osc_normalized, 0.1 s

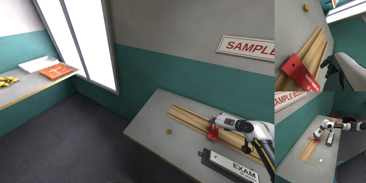R 517 -424 75, 46 -24 -85, 49 87 2, 47, tips 15 5 124, 15 89 125, 6 44 74, -10 40 65, -21 39 59. Base. Camera 80 6 662, 76 11 -64, 14 -99 0

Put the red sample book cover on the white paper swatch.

[0.000, 0.000, 0.000, 0.000, 0.000, 0.000, 0.03, 0.000, 0.000, 0.000, 0.000, 0.000, 0.000, 0.000, 0.000, 0.000, 0.000, 0.000, 0.000, 0.000, 0.000, 0.000, 0.000, 0.000, 0.000]
